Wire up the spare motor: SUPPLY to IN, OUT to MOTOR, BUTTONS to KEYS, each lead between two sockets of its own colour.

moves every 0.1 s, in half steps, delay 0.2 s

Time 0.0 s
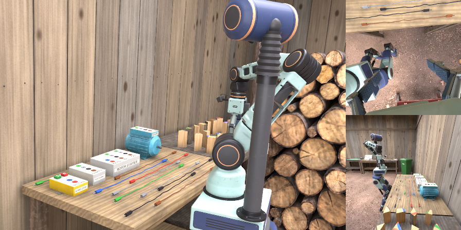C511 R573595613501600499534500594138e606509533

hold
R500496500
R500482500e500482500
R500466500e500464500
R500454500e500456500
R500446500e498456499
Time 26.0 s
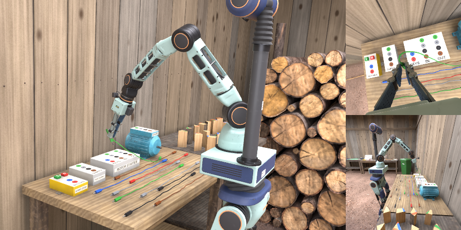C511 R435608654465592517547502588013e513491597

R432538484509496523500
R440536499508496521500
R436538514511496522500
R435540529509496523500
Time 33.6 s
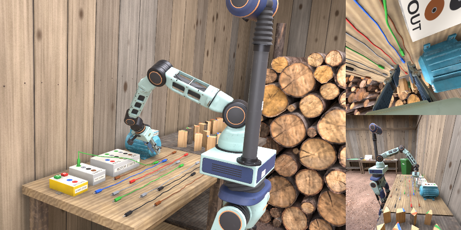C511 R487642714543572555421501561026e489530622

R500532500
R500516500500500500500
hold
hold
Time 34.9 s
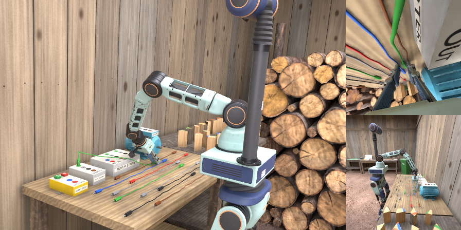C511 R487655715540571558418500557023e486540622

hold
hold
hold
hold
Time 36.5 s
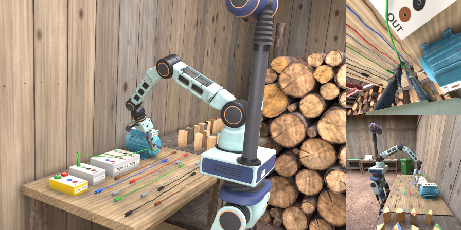C511 R483635712537589528441500580013e499521635

R470480479486530522500
R468482479489530523500
R465484478490528524500
R465488478491528526500
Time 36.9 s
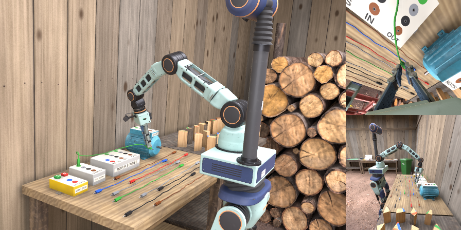C511 R477630707527596512460500592013e505517641

R465490478493530525500
R465490478495530523500
R463490475496528525500
R462488478497528527500
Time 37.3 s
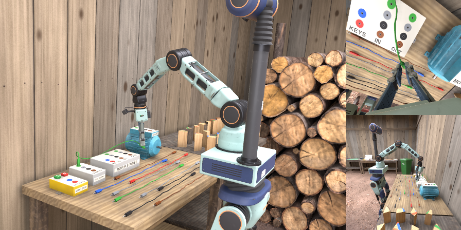C511 R469627703510599502481500598013e509513643

R463488480499530526500
R463490480499530526500
R465490478500528524500
R465490478503528525500
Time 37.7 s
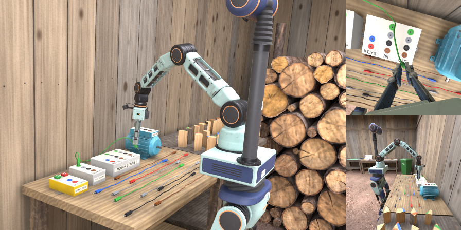C511 R460625698491600501504500600013e513507641

R465488478503530525500
R463488480506530525500
R463490480507528524500
R463492482509528523500
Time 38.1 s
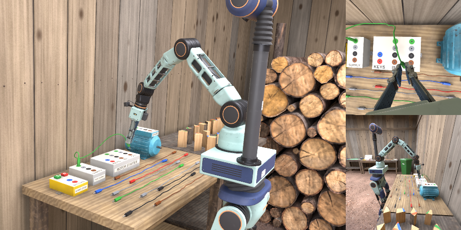C511 R453623693473596507526500597013e517501638

R460494485509528523500
R454496491510526525500
R449500497514522527500
R451510508517516527500
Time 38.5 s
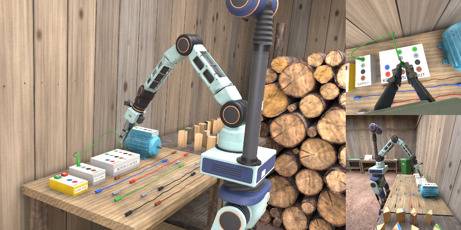C511 R444622689459589521546500589013e519497634

R456516517517508527500
R457518526515502524500
R460524526510500517500e519556582
R470528517505500511500e507550559
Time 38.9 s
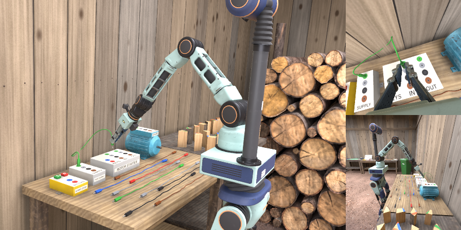C511 R434624691446576536555499584013e521501642

R485528510e500536534
R495522503e498522518
Re500510507
hold
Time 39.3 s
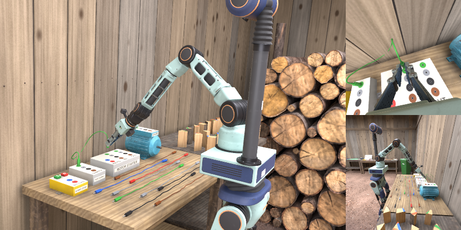C511 R428630694441571539555500584013e523510654

hold
hold
hold
R500508497495498503500
R501514494490498507500
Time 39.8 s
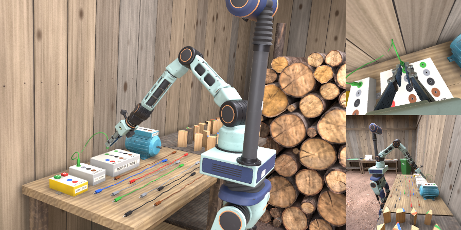C511 R428631694441571538554500584013e523512655

R502512499
R500512500
R499516498
R501522502
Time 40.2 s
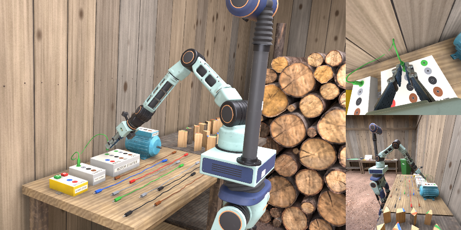C511 R428633694439571535554505584013e526514659

R501526502
R503530500
R502538499
R503540498497500500500
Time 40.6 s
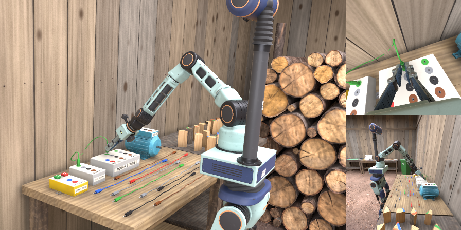C511 R428637694438570535554505584013e525518662

R502540499
hold
hold
R504542499
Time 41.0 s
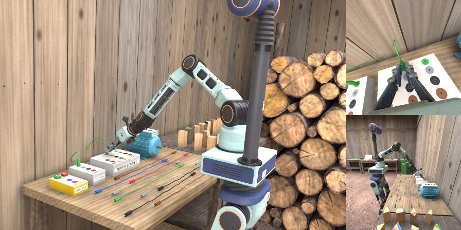C511 R428638694436567536553505585013e527522665

R504546499
hold
R503536500
hold
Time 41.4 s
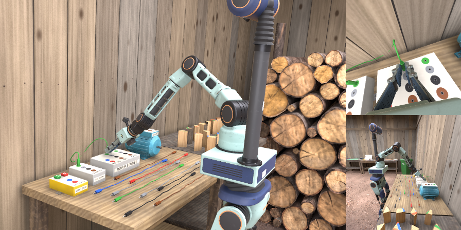C511 R428639694435567536553505585013e527523666

hold
R502518499
R502504499494500492510
R502500499
hold
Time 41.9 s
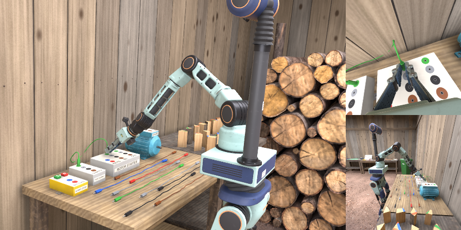C511 R428639694436569535553506585013e526522665

hold
R503496498499500498508
R522478489
R544460479497500495500
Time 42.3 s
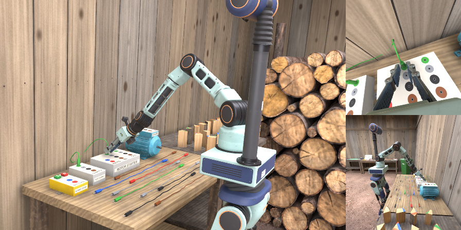C511 R428639694438570534553506584025e526520663

R563458482490500485500
R573466492483498473500
R572478505481492470500
R565486515482486471500
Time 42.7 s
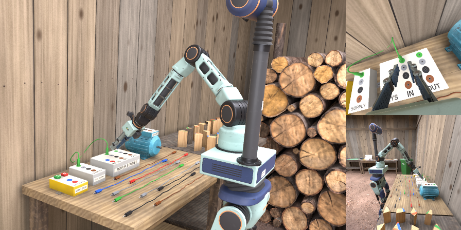C511 R439632690444577531554506584031e530510658

R558498520483478473500
R551502520487472475500
R552506522491470474500
R550506521493470473500
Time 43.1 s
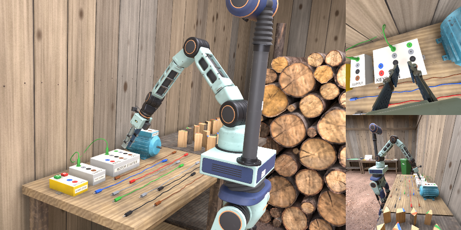C511 R453629693458590514544507590031e528500647

R548504519494470475500
R548504519494470475500
R550504521497472475500
R547506521499472474500
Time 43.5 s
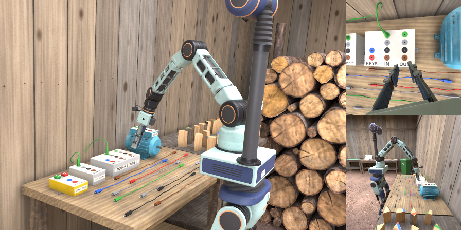C511 R464630698474597501523506597031e526503649

R547504521500470476500
R548504522500470476500
R548504522503470476500
R548506519504470475500
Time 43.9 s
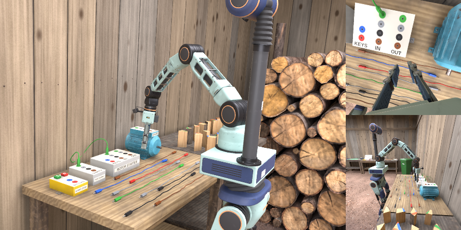C511 R474631702493600495502505600031e523507651

R547504518506470474500
R547502521507472475500
R545504522508472477500
R548504522510470476500
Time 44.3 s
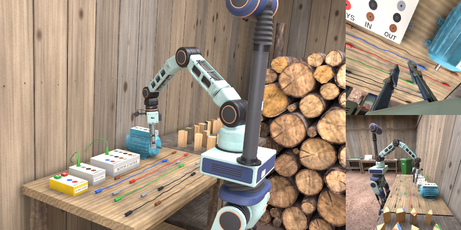C511 R485631707513599499480504598031e520510651

R547504521511470477500
R547502521511470477500e478500476
R548502522514470478500
R545504522515470480500
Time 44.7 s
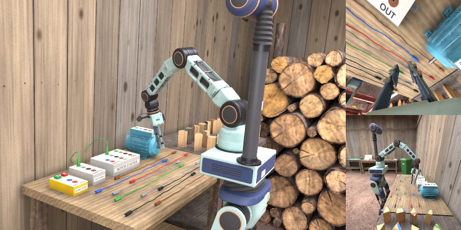C511 R495632712528595510459502591031e516511649

R545502522515470480500
R545504522516472481500
R545508522519470482500
R542514521519470482500
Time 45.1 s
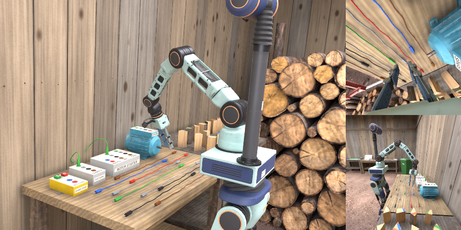C511 R504632716537589525442501581031e512510643

R538522519520470483500
R534532517518472484500
R528540512520474486500
R519544509519476489500
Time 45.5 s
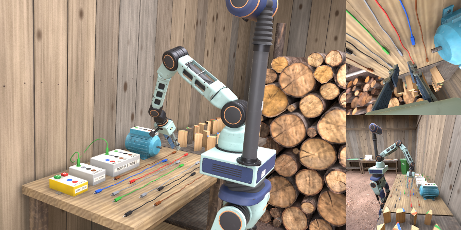C511 R513635721540579546425500566031e505512636

R508550504516482491500
R504552502510490493500
R503544500505496497500
R502532499
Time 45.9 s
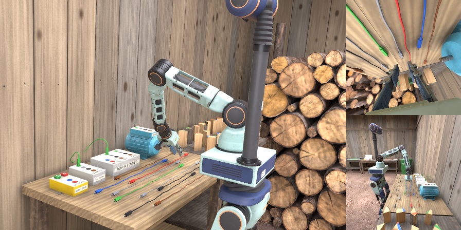C511 R518646723537569563414499552031e491528624

R500516500
R500506500
hold
hold
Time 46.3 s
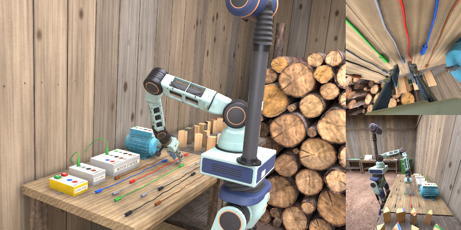C511 R518651723537567564414499551031e487537622

hold
R500508500497500502492
R500516500492500503500
R500522500494498502500
R499522498497498502500
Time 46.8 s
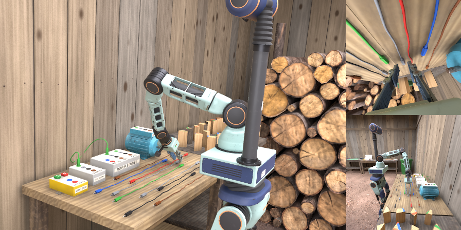C511 R518652723537568563414499551030e487537623

R498514497498500501500
hold
hold
R499504498498500501484
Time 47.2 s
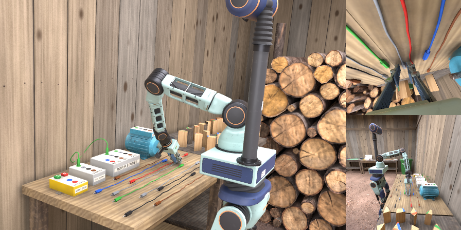C511 R518656723536570561414500550023e488538626

hold
R497504500
hold
hold
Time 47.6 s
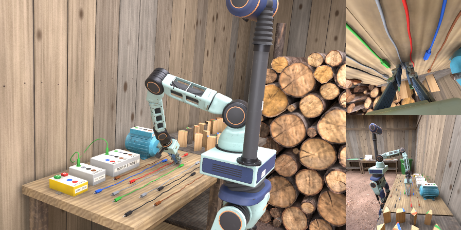C511 R519656723536571561414500550014e488537626

hold
R496498501
R496472501
R498440501497504502500
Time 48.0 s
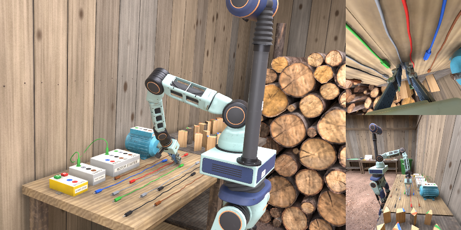C511 R518656723536571561414500550013e488537626

R495426496489514508500
R491430494482522513500
R484440492479528515500
R477450485479530515500
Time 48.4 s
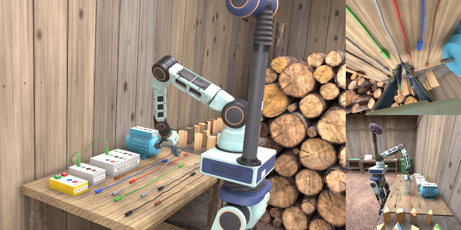C511 R517644722536575555417499556013e495524630

R469458481480530517500
R464468477481530518500
R457476474482530520500
R456482473484528519500
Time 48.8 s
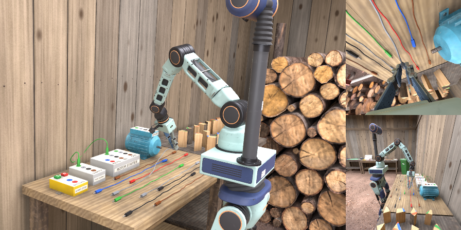C511 R511634719536586535431499573013e512509641

R455488471485528520500
R454490474486530522500
R454492474486530522500
R454492474489528523500
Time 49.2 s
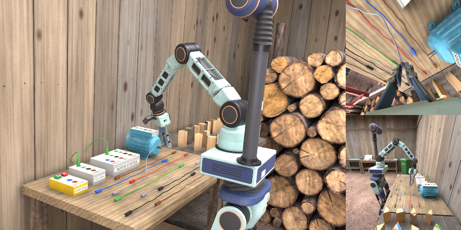C511 R502630712529594518449499586013e519506646

R454492474490528524500
R454492474492530523500
R454492474492530523500
R454492474495528523500
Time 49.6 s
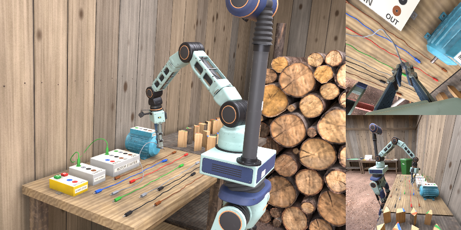C511 R493629707517598507467499594013e523505648

R454490474496528525500
R454490474496528525500
R454492474497530524500
R454492474500530524500
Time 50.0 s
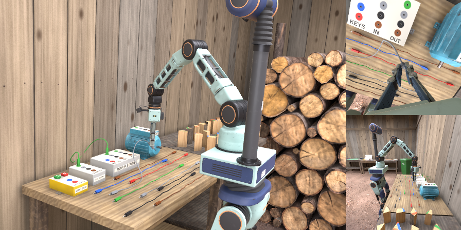C511 R483627702500600501489499599013e526502648

R454490474501528526500
R454490474503528525500
R453490475503528525500
R453492475505528524500
